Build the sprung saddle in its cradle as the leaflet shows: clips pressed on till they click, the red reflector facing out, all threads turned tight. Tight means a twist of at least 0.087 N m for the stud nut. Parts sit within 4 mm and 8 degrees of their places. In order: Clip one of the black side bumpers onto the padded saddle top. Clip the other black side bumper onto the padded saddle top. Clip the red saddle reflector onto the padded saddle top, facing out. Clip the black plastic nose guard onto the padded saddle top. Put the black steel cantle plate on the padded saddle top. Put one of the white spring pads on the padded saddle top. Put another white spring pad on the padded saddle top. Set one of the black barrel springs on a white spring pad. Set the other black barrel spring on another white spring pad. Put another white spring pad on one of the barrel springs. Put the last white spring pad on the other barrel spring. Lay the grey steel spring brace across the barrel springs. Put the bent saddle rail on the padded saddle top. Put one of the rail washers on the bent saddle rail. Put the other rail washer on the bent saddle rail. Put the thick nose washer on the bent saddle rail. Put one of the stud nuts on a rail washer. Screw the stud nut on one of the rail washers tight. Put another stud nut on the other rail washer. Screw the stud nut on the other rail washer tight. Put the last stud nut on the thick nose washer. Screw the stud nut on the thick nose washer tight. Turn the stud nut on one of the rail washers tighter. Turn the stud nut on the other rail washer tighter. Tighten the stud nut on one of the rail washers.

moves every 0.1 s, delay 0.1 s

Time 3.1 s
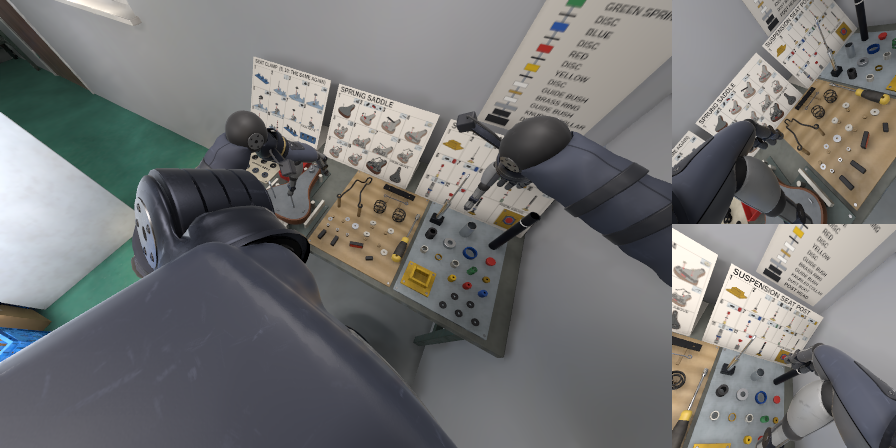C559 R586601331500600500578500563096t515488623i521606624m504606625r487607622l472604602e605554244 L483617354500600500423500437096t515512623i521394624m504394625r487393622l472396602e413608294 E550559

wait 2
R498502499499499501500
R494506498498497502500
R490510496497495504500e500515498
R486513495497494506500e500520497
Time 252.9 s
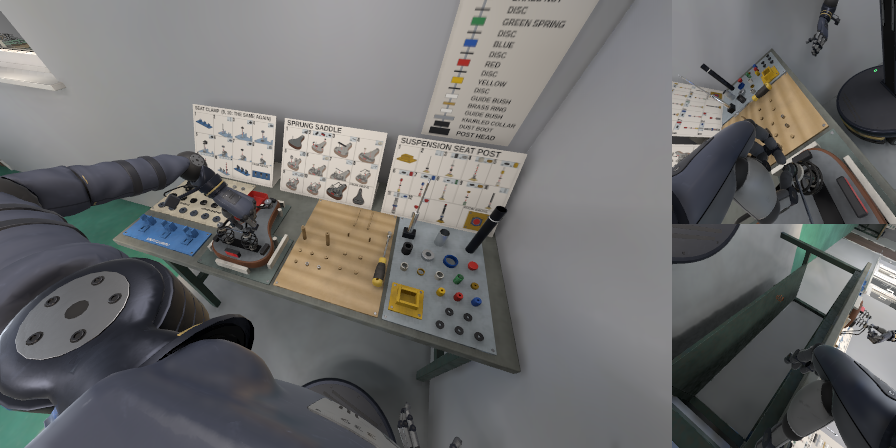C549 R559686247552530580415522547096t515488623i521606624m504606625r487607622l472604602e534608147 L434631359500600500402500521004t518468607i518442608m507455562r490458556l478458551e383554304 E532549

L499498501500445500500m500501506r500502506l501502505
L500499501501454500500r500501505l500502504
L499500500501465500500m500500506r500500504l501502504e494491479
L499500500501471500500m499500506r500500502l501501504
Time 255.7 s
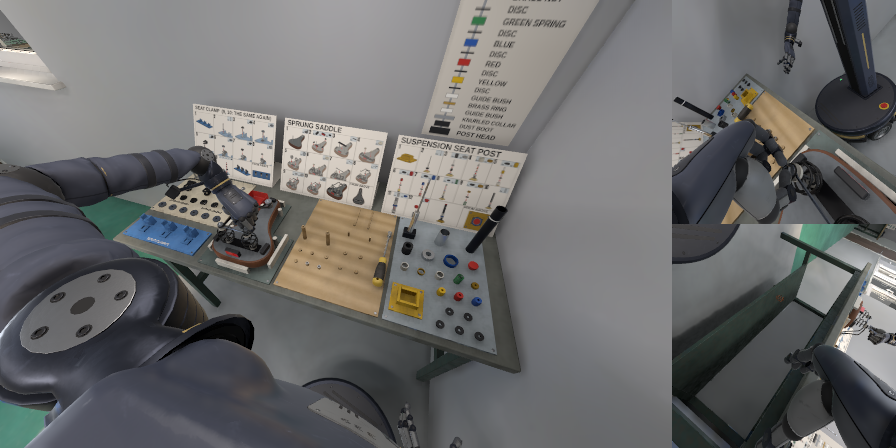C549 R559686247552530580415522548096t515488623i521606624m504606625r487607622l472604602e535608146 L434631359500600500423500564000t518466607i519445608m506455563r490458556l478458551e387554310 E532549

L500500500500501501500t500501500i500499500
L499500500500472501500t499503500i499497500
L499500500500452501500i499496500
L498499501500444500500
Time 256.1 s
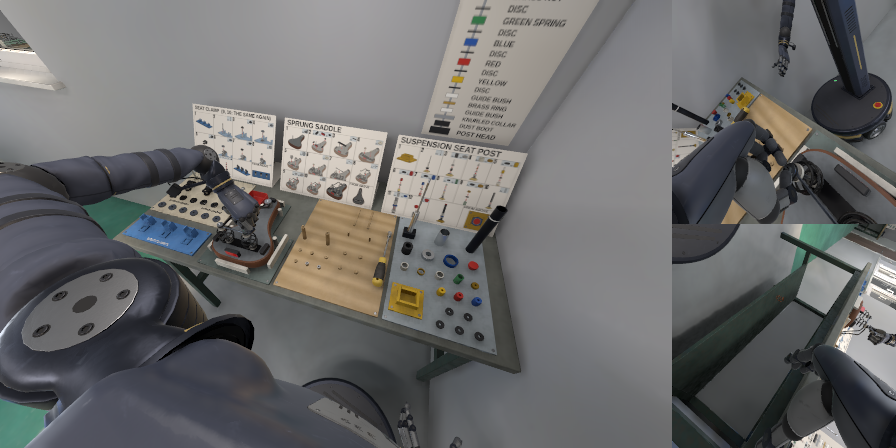C549 R559686247552530580415522548096t515488623i521606624m504606625r487607622l472604602e534608146 L434631359499600500410499544004t517468607i518443608m506455563r490458556l478458551e385554307 E532549

Re500499500 L498498501501443500500t500499500i499496500m500501505r500501504l500502503e478495455
L498499501501444500500m500502507l500501503
L499499501501448499500i500498500m500502508r500501507l501502506
L499499500500459499500m500500506r500501505l500501503
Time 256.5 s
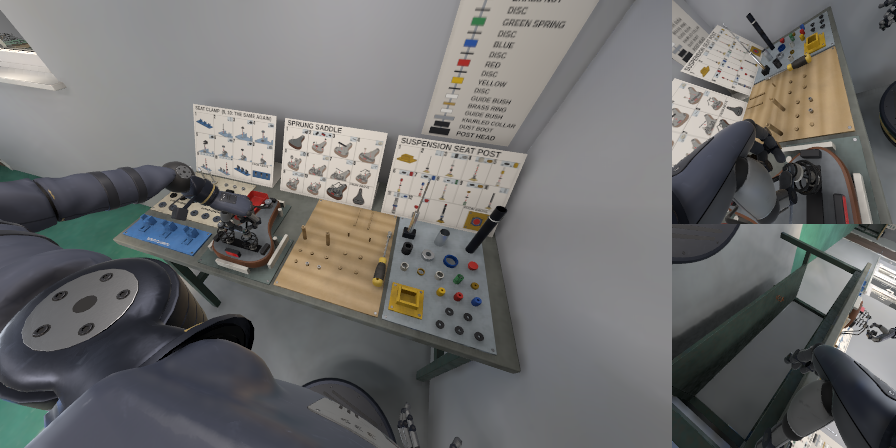C549 R559687247552530580415522547096t515488623i521606624m504606625r487607622l472604602e535608147 L433631360499600499403499475004t517467607i518439608m506457568r490459560l478459553e378552294 E532549

L499499500501469500500m500500502r500501504l501502503
L499500500501474500500m500500502r500500502l501501503
L499500500501476500500m500499502r500500502
L500500500500477500500t500495500i500505500l500500502
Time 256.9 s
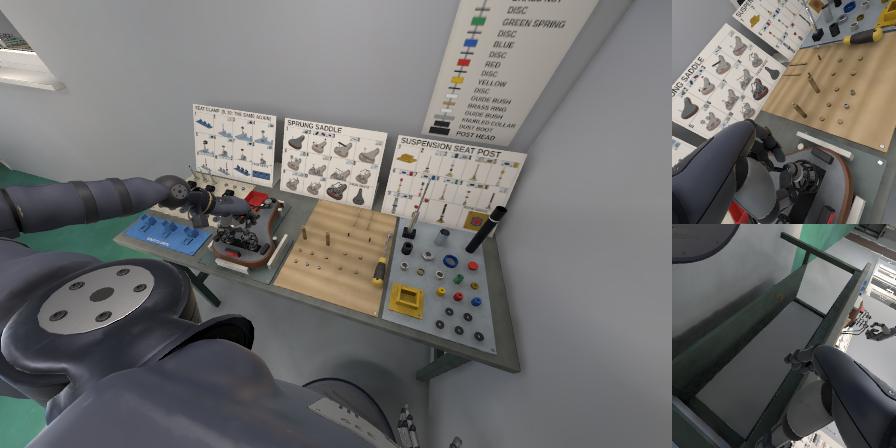C549 R559687247552530580415522548096t515488623i521606624m504606625r487607622l472604602e535608147 L433631360499600500428499431004t517467607i518439608m506457573r490460565l479461558e376545286 E532549

L501500499500477500500e500493498
L500501499500477500500i500505500e497509492
L500500500500477500500t501502499i501506499e495518489
L500501501500477500500t501501499i500502499e495522490
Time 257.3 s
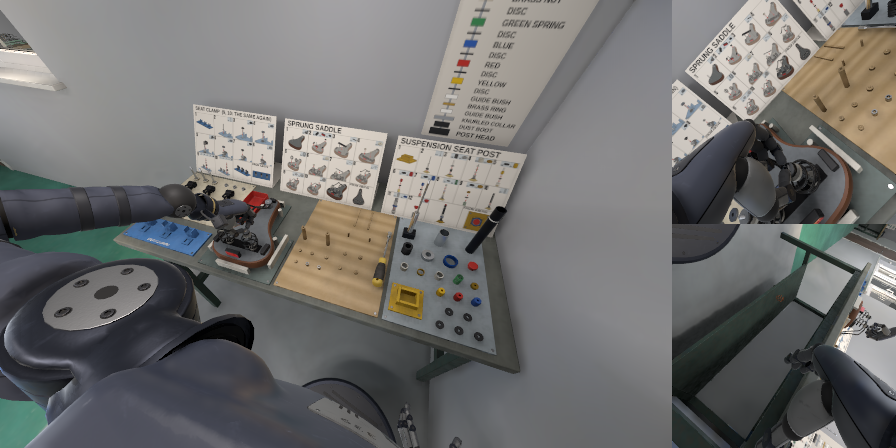C549 R559687247552530580415522548096t515488623i521606624m504606625r487607622l472604602e535609147 L433632360500600499454499411000t517464607i518443609m506456574r490460566l479461559e375547284 E532549

L499501501500482500500t501498497i501504497m500500499r500500499l500499499
L499501500500490500500t501493496i501505496m500500497r500500497l501500497
L500500500500502500500i501506497
L500500500500514500500t500492496i501507497m500500497r500500497l501499497
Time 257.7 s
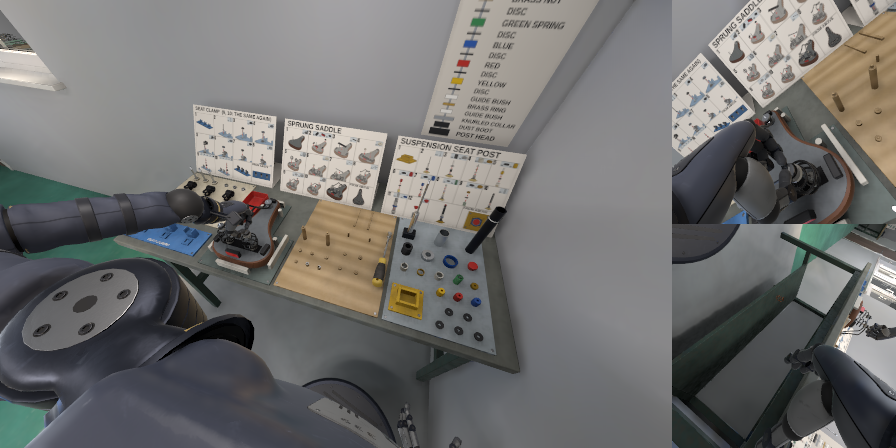C549 R559687247552530580415522548096t515488623i521606624m504606625r487607622l472604602e534609147 L433632360500600500470500405000t518465606i519445607m507456572r490460564l479461557e375551282 E532549

L500500500500521500500m500500497r500500497l501500498
L500500500500522500500m500500497l500500498e505477512
L500500500500522500500t501492496m500500497r500500497l500500498
L500501500500522500500e505489512
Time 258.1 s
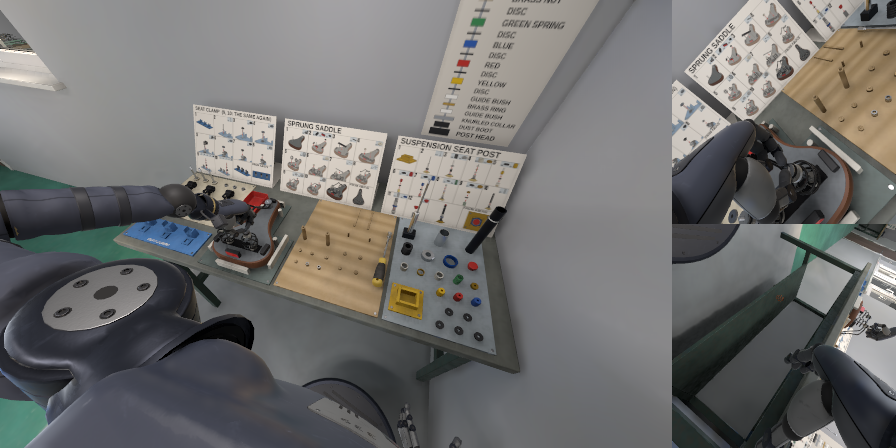C549 R559687247552530580415522548096t515488623i521606624m504606625r487607622l472604602e534609147 L433632360500600499443499418000t517465606i519445608m507456568r491460561l479461555e376545285 E532549

L500501500500522500500m500500497r500500497l500499498
L500501500500523500500
L500501500500523500500
L501501500500523500500m500499497r499499499l500499499
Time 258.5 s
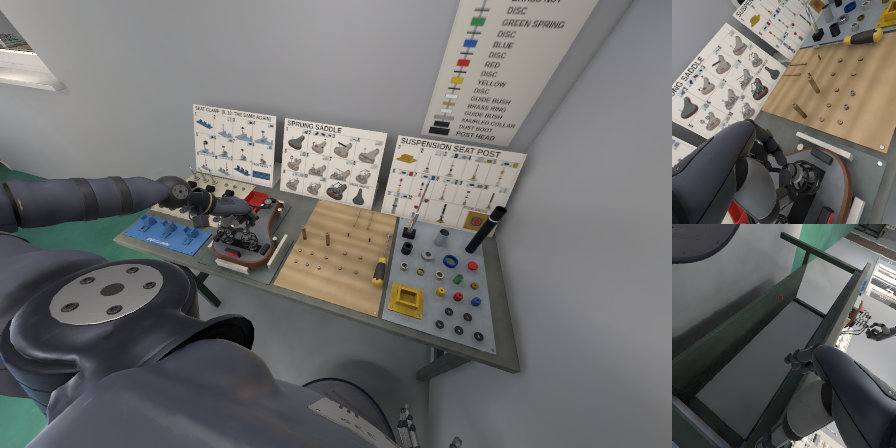C549 R559687247552530580415522548096t515488623i521606624m504606625r487607622l472604602e534609147 L433631360500600499420499440000t518465606i519445608m507456565r491460558l479460552e377544288 E532549

L501501500500529500500
L501501500500541500500
L501501500500550500500r500499499l500499499
L501501499500555500500
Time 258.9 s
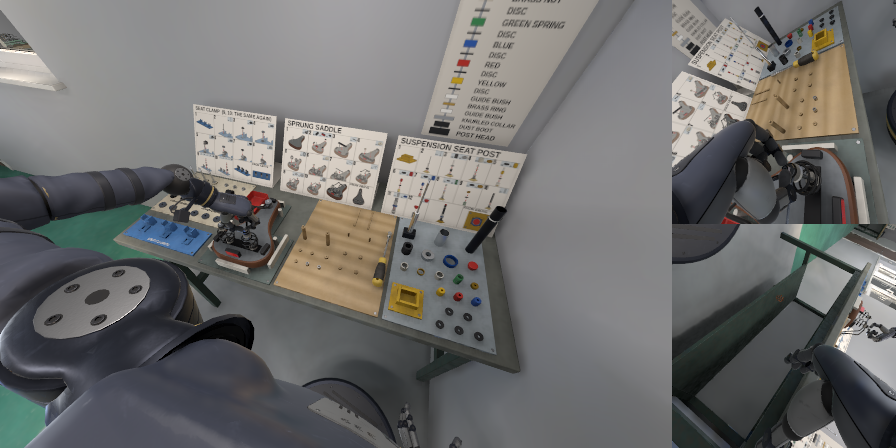C549 R559687247552530580415522547096t515488623i521606624m504606625r487607622l472604602e535609147 L433631360500600500400500497000t518465606i519445608m507455563r490459557l478459551e380551298 E532549

L501501499500557500500
L501501499500556500500r500498499
L501501499500548500500
L501501499499528501500
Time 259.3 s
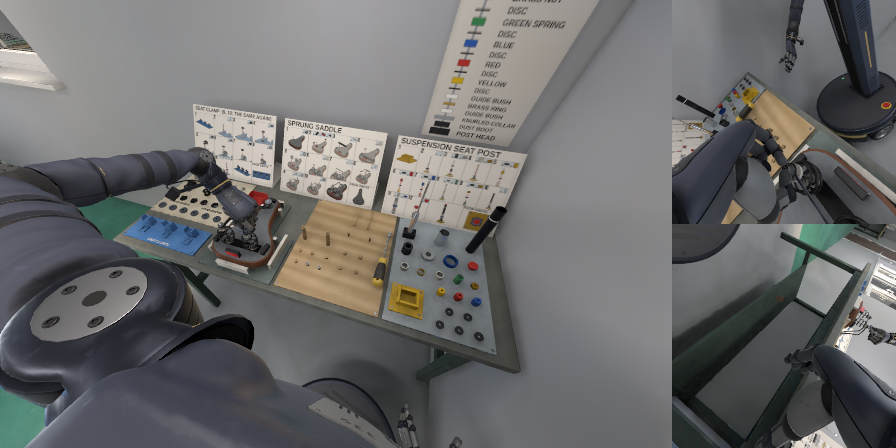C549 R559687247552530580415522547096t515488623i521606624m504606625r487607622l472604602e535609147 L434631359501600500427501568000t518465606i519445608m507455563r490457556l478458551e388555313 E532549

hold
hold
Lt500493496
L500500500501497501500t500497499i501503499
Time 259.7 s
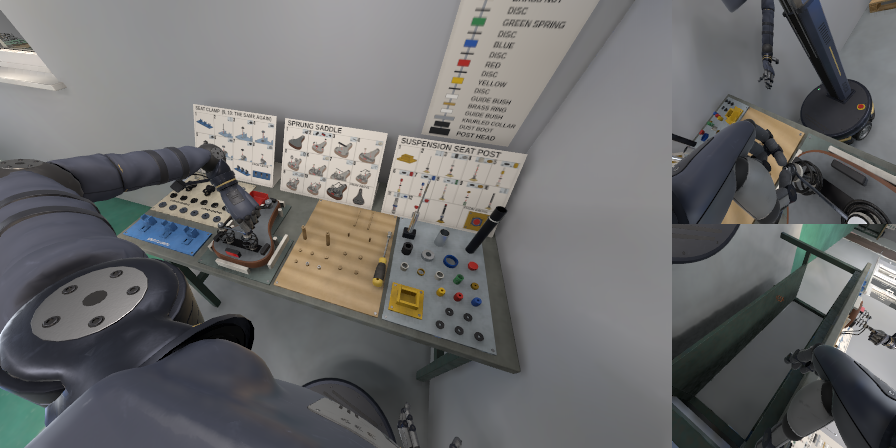C549 R559687247552530580415522548096t515488623i521606624m504606625r487607622l472604602e535609147 L434631359500600499433501574001t518466606i519445608m507455563r490457556l478458551e390555315 E532549

L500500501501478501500t500501500i500499500
L500500502500457500500t500502500i500498500
L498499501500446500500t500504501i499496500
L498499500500443500500t500503500i499495500m500500501r500501501l500500501e477490457
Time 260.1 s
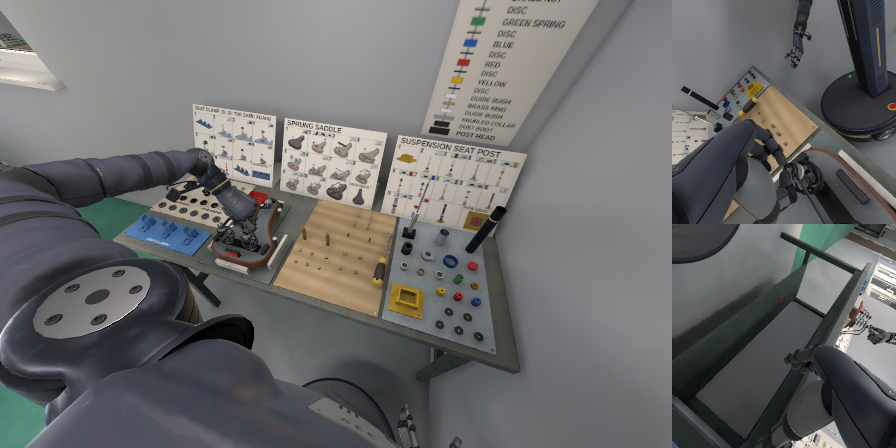C549 R559687247552530580415522548096t515488623i521606624m504606625r487607622l472604602e535609147 L434632360499600500405500531003t518467607i519443608m507455563r490457556l478458551e384552305 E532549

L498499500501443500500t500499500m500501505r500502504l500502504
L499499501501445500500m500501506l500501503
L499498501501456500500t500498500m500500506r500501507l500501504
L500499500501469499500m500500506r500501505e495490483
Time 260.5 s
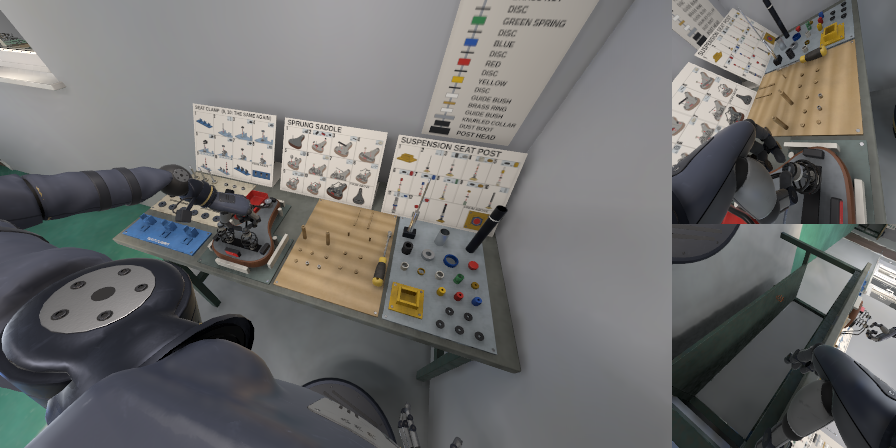C549 R559686247552530580415522548096t515488623i521606624m504606625r487607622l472604602e535608146 L433631360499600499407499462004t518467607i518440608m507456568r490459559l478459554e378548293 E532549

L499500500501476500500m500500502r500501504l501502504
L499501501501477500500m499500502r500500502
L499501500500478500500i500501500m499500503r500500502l501501503e504478503
L501500499500479500500t500496500i501505500r500500502
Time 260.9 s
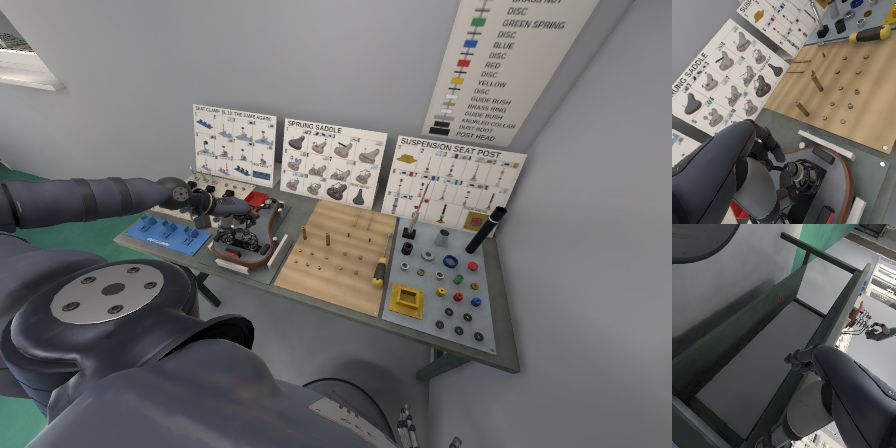C549 R559687247552530580415522548096t515488623i521606624m504606625r487607622l472604602e535609147 L433632360499600500427500431004t518467607i518439608m506456571r490460564l479461558e377543288 E532549

L501500499500480500500e500492498
L500499500500481499500t500496500i501505500m500500501l500500501
L499500501500481499500t500502500i500505500e494517489
L499501500500480500500t500500499i500502499
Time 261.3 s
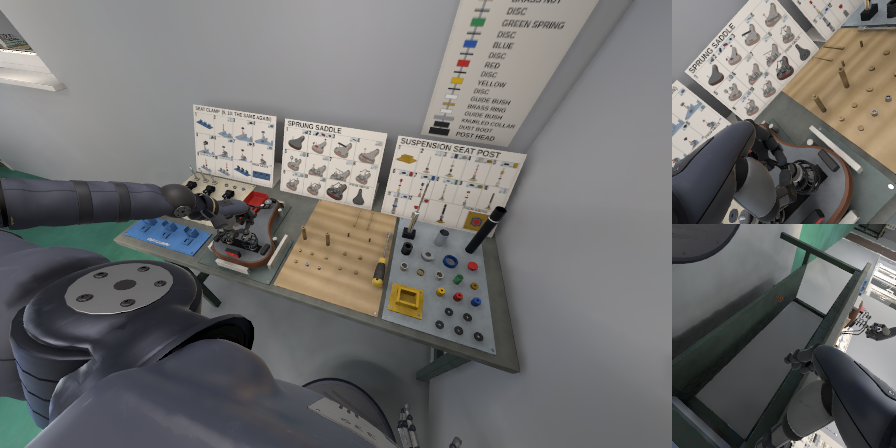C549 R559687247552530580415522548096t515488623i521606624m504606625r487607622l472604602e535609147 L433632360500600499453500412000t517465607i519444609m506456574r490460566l479461560e377541287 E532549

L500501500500481501500t501497497i501504497m500500498r500500498l500500499
L499501500500488501500i501503497m500500497r500500497l501500497
Lt501496498i501504498m500500497
L500500500500506500500t500495498i500505498m500500497r500500497l501500497
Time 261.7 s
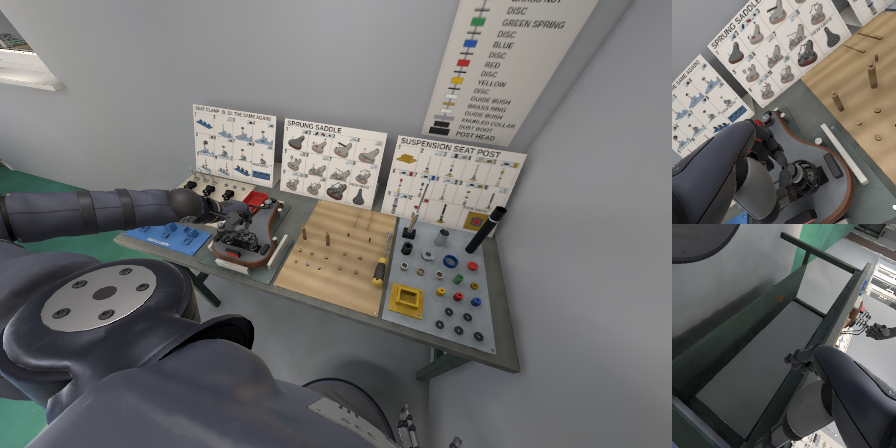C549 R559687247552530580415522548096t515488623i521606624m504606625r487607622l472604602e534609147 L432632360500600500470500405000t518466606i519445607m506456572r490460564l479461558e376545285 E532549

L501500500500515500500t500494498m500500497r500500497
L501501500500520500500t501493497i501506497m500500497l500500498
L500501500500520500500m500500497r500500497l500499498
L500501500500520500500e504490508
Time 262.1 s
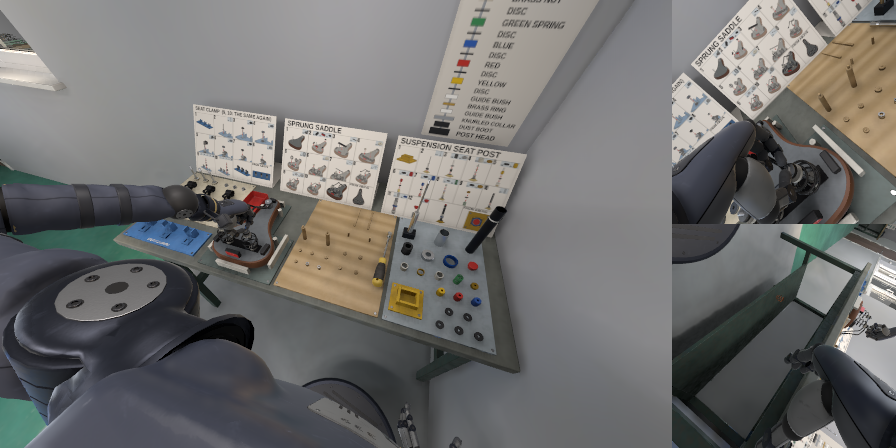C549 R559687247552530580415522548096t515488623i521606624m504606625r487607622l472604602e534609147 L433632360500600500447500415000t517465607i519445608m506456568r490460561l479461555e377540288 E532549

L500501500500520500500t501492496i501508496m500500497r500499497l500499498
L500501500500520500500
L500501500500520500500m500500497l500499498
L500501500500521500500m500499498r499499498
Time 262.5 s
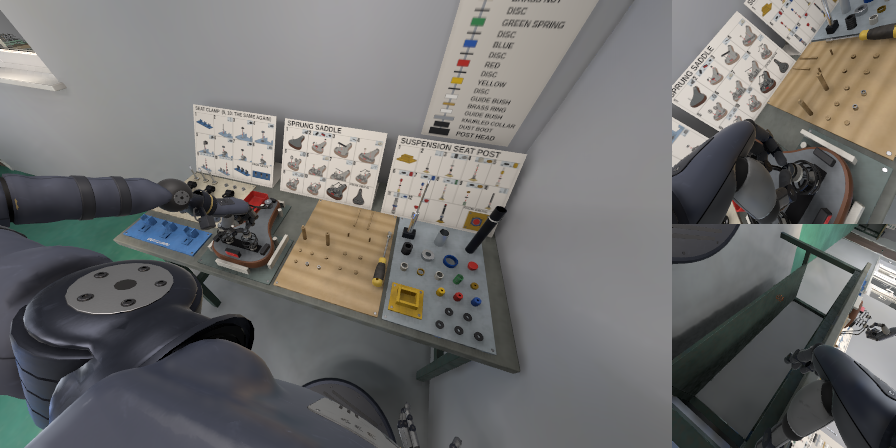C549 R559687247552530580415522548096t515488623i521606624m504606625r487607622l472604602e534609147 L433632360499600500424499435000t517465607i519445608m506456565r491459558l479460553e377541289 E532549

L500501500500521500500
L500501500500522500500
L501501500499532500500m500499499r500498499l500499499
L501501500499544500500
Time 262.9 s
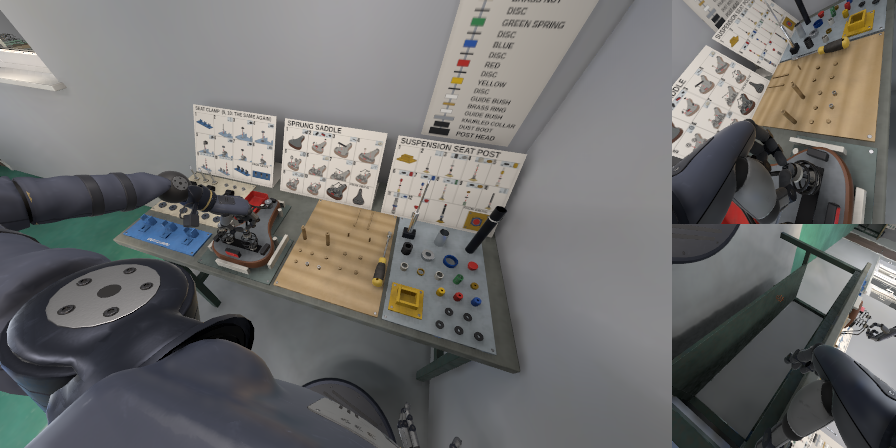C549 R559687247552530580415522548096t515488623i521606624m504606625r487607622l472604602e534609147 L433632360499600500406499467000t517465607i519445608m506455563r490458556l478459552e378547293 E532549

L501501499500553499500
L501501499500557500500
L501501499500557500500
L501501499499555500500i501507496
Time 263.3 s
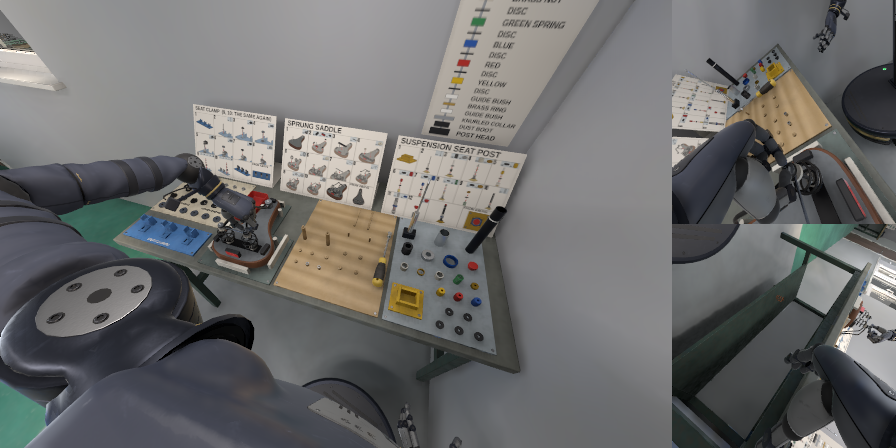C549 R559687247552530580415522547096t515488623i521606624m504606625r487607622l472604602e535609147 L434632359500600500411500545001t517465607i519445608m506455563r490457556l478458551e385553308 E532549

L501501499499541501500t501496498i501503498
L500501500500520501500t500501500i500499500
L500500500500492501500t500502500i500498500
L500500501500465501500t499503500i499497500
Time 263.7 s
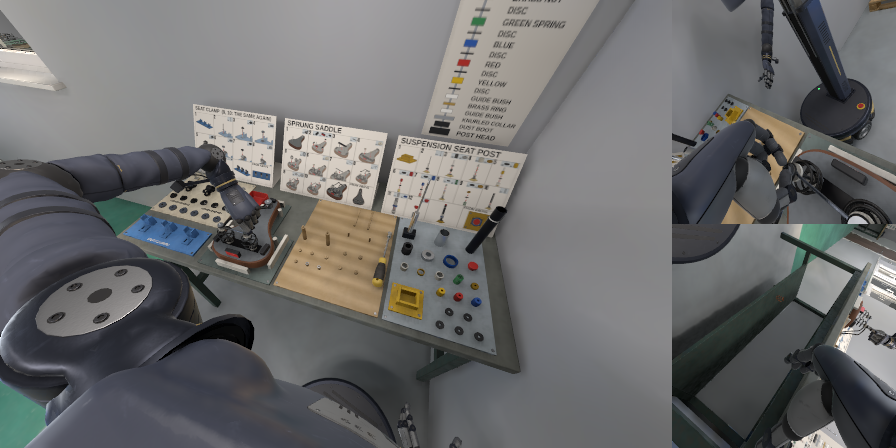C549 R559687247552530580415522547096t515488623i521606624m504606625r487607622l472604602e534609147 L434632359500600500428500570001t518466607i519444608m506455563r490457556l478458551e389555313 E532549

L499499501500449500500t500503500
L498498501501443500500t499500500i500496500m500501505r500502504l500502504
L498498501501442500500t500499500i500497500m500502507r500501503l500501503e479487458
L498499500500442500500m500502507r500502507l501502506
